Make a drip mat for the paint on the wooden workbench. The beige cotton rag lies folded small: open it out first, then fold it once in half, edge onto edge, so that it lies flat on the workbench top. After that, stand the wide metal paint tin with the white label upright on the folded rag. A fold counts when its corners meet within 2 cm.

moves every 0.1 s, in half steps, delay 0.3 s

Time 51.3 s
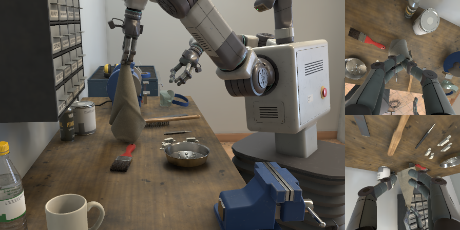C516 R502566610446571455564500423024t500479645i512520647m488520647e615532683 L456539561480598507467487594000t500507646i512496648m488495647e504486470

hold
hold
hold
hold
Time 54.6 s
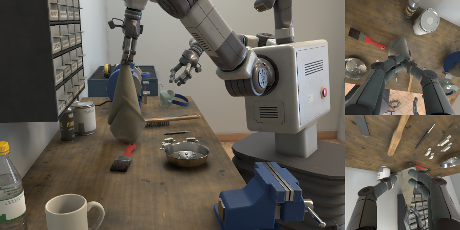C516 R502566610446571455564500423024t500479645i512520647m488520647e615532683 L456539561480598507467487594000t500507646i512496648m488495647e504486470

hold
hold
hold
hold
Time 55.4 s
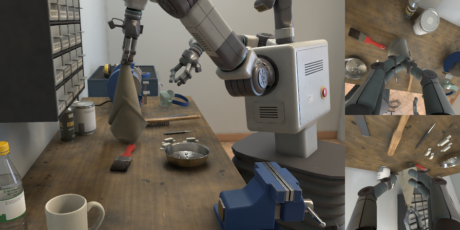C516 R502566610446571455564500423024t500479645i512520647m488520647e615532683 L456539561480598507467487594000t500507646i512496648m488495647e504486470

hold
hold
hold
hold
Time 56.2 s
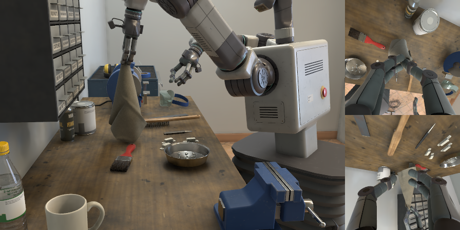C516 R502566610446571455564500423024t500479645i512520647m488520647e615532683 L456539561480598507467487594000t500507646i512496648m488495647e504486470

hold
hold
hold
R497502493500496502500 L504496499498508500500
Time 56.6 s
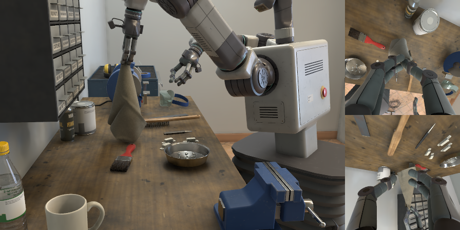C516 R502566610446571455564500423024t500479645i512520647m488520647e615532683 L456539561480598507467487594000t500507646i512496648m488495647e504486470

R490506488498494502500 L502496500498518502500
R485512483498492502500 L502496500496528501500
R480516478500490502500 L502494500494534501500
R478518475500488502500 L502494500493536503500
R478518475498488502500 L502494500493538503500
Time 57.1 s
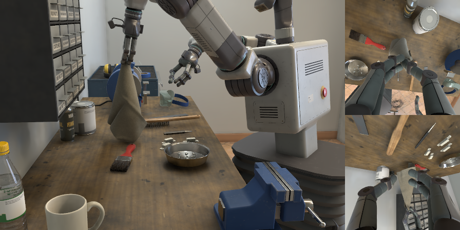C516 R501567608446570453566500425024t500479645i512520647m488520647e614534682 L457539561480598507473488596000t500507646i512496648m488495647e503487470

R478518475498488502500 L502494500493538503500
R478516477498488502500 L502492500493536503500
R478516477498488502500 L502494500491536502500
R478516477498490502500 L502494500492536500500
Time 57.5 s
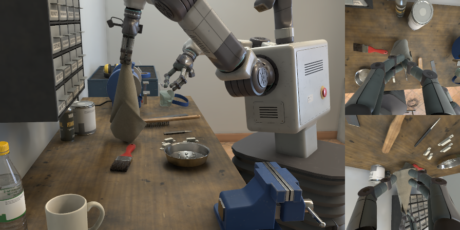C516 R496571603450569448572500430024t500479645i512520647m488520647e607538680 L456539562481598507499492600000t500507646i512496648m488495647e502488469

R478518475498490502500 L504494501494538501500
R480516476497488504500t500499500 L504494501493536503500
R480518476499488504500 L504494501493536503500
R478518477500488502500 L504494501493538503500
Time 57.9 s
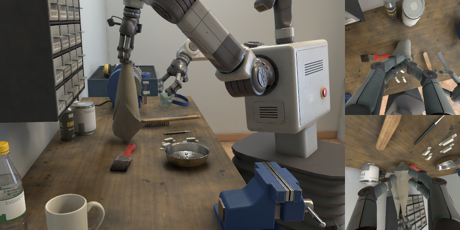C516 R491575598454568443578499437024t500479645i512520647m488520647e600542677 L456538562482598507526498596000t500507646i512496648m488495647e500489470

R478518475498488502500 L502494500493538503500
R478516475498488502500 L502494500493536503500
R478516477498490502500 L502492500494536501500
R478516477498490502500 L504492501492536500500
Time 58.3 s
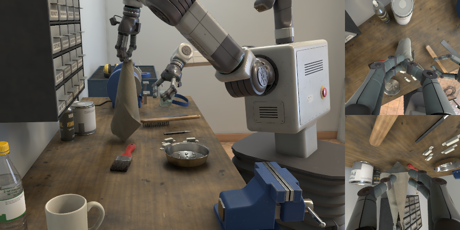C516 R486579593459567438583499444025t500478645i512520647m488520647e593547674 L456537562483598507552503585000t500507646i512496648m488495647e499491470

R480518478498488502500 L504494501491536502500
R482516478499490504500i500501500m500501500 L504494503493534503500
R485512483500492502500 L502494500496528501500
R490506488500494502500 L502496500498518502500
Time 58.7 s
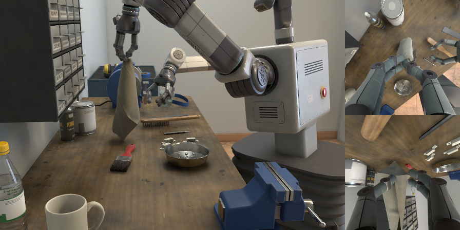C516 R480584588464565434587499451025t500478645i512520647m488520647e586552668 L456536562484598506573508568000t500507646i512496648m488495647e498492470

L504496501498508502500
R502498498
L504496501500500500500
hold
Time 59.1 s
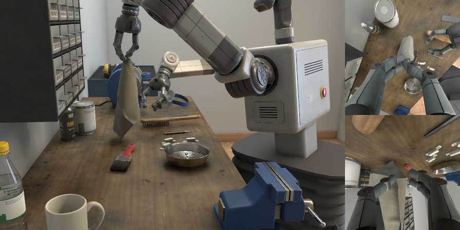C516 R476587584468565431590500457025t500478645i512521647m488521647e581555664 L455536562484598506585511551000t500507646i512497648m488495647e497492471

L502498498
hold
hold
hold
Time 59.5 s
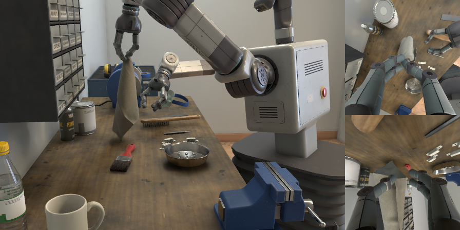C516 R476587584467564431591500457026t500478645i512521647m488521647e581556664 L455536562484598506586511550000t500507646i512497648m488495647e497492471

R506498501
hold
hold
hold
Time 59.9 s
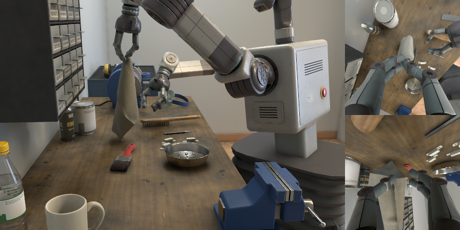C516 R476587584467564431591500457026t500478645i512521647m488521647e581556664 L455536562484598506586511550000t500507646i512497648m488495647e497492471

R502496498
hold
hold
hold
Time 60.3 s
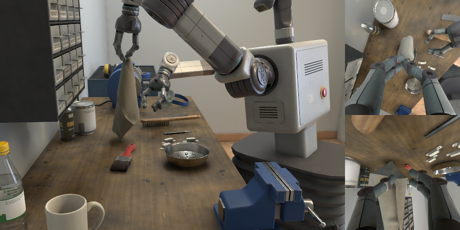C516 R476587584467564431590500457026t500478645i512521647m488521647e581556664 L455536562484598506586511550000t500507646i512497648m488495647e497492471

hold
hold
R502498500500498500500
R495498495500492500500i500499500m500499500
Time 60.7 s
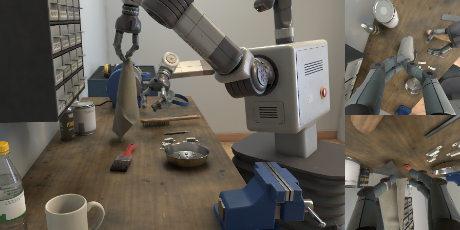C516 R476587584467564431590500457026t500478645i512521647m488521647e581556664 L455536562484598506586511550000t500507646i512497648m488495647e497492471

R484498489500484500500i500499500m500499500
R471498482500474500500t500504499i500497499m500497499
R464498476500468500500t500502500i500498500m500498500
R465498472500470500500t500504499i500497499m500497499
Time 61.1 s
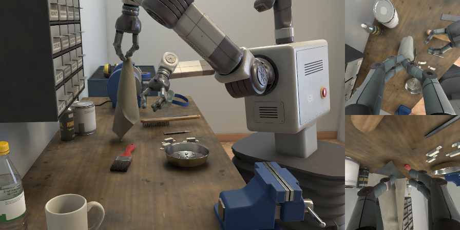C516 R476587583469564430591500460026t500478645i512521647m488521647e580556663 L455536562484598506586511550000t500507646i512497648m488495647e497492471

R473498472500476500500t500500501i500500501m500500501
R488496471500486502500
R496496469
R500498471t500499500
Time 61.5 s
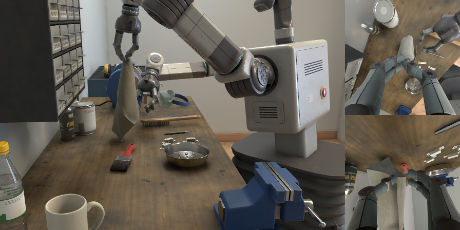C516 R469588578485564425598499480021t500481645i512519646m488519646e568557649 L455536562484598506586511550000t500507646i512497648m488495647e497492471

R499498473
R499498484
R502496492
hold
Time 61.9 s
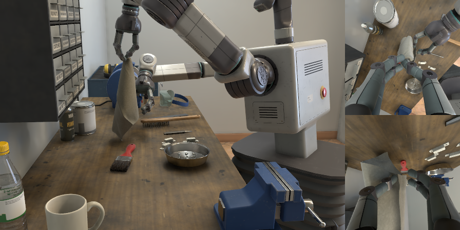C516 R466588572489564424599500486022t500480646i512519647m488519647e564557642 L456536562484598506586511550000t500507646i512497648m488495647e497492471

R504496501500500500500
hold
hold
hold
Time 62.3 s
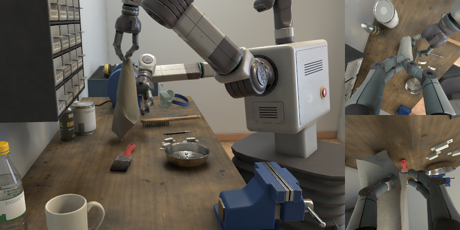C516 R466588570489564424599500486022t500480646i512519647m488519647e563557640 L455536562484598506586511550000t500507646i512497648m488495647e497492471

hold
hold
hold
hold
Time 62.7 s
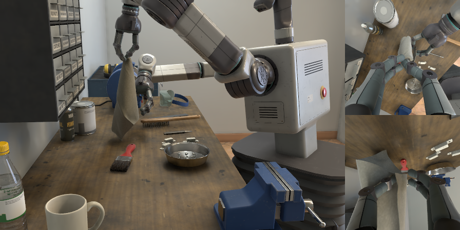C516 R466588570489564424599500486022t500480646i512519647m488519647e563557640 L455536562484598506586511550000t500507646i512497648m488495647e497492471

hold
hold
hold
hold
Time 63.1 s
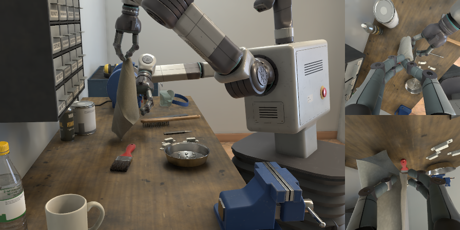C516 R466588570489564424599500486022t500480646i512519647m488519647e563557640 L455536562484598506586511550000t500507646i512497648m488495647e497492471

hold
hold
hold
hold
hold
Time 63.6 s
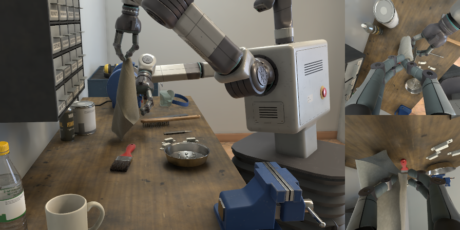C516 R466588570489564424599500486022t500480646i512519647m488519647e563557640 L455536562484598506586511550000t500507646i512497648m488495647e497492471

Rt500503500i500497500m500497500
R504494499t500503499i500497499m500497499
Rt500502500
R504494501t500505500i500494500m500494500
R504494501i500495500m500495500
Rt500505500
R504494499t500505500i500495500m500495500
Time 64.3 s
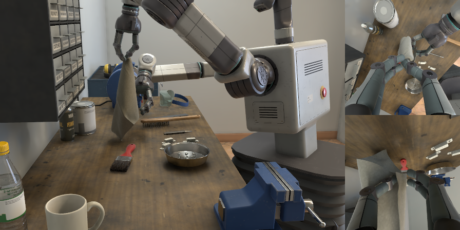C516 R466587570489564424599500486017t500482645i512517646m488517646e563556640 L455536562484598506586511550000t500507646i512497648m488495647e497492471

R504494499t500505500i500495500m500495500
Rt500505500i500495500m500495500
Rt500505500i500495500m500495500
Rt500505500i500495500m500495500
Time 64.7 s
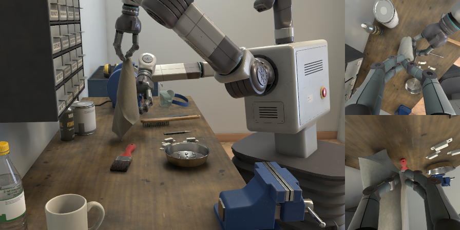C516 R466587570489564424599500486005t500488645i512511647m488511647e563556640 L455536562484598506586511550000t500507646i512497648m488495647e497492471

Rt500505500i500495500m500495500
Rt500505500i500494500m500494500
Rt500504498i500496498m500496498
Rt500508496i500493497m500493497
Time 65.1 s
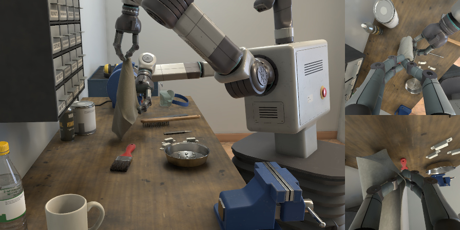C516 R466587570489564424599500486000t500493646i512506647m488506647e563556640 L455536562484598506586511550000t500507646i512497648m488495647e497492471

Rt500512494i500490495m500490495
Rt500512495
Rm500490496
hold
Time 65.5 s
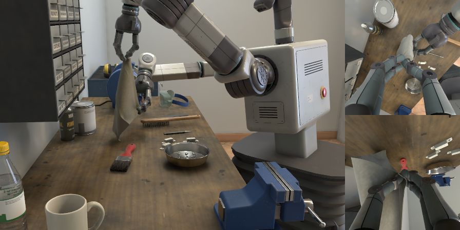C516 R466587570489564424599500486000t500493646i512505647m488505648e563556640 L455536562484598506586511550000t500507646i512497648m488495647e497492471

hold
hold
hold
hold
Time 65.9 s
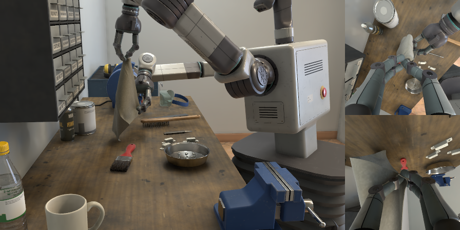C516 R466587570489564424599500486000t500495646i512504647m488505648e563556640 L455536562484598506586511550000t500507646i512497648m488495647e497492471

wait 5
R508490500502502500500 L505496495502492500500
R513482498504506501500 L506498489504484503500
R517472497506510501500 L506498481505474503500
R521468496508510502500 L507498477507466504500e502510480
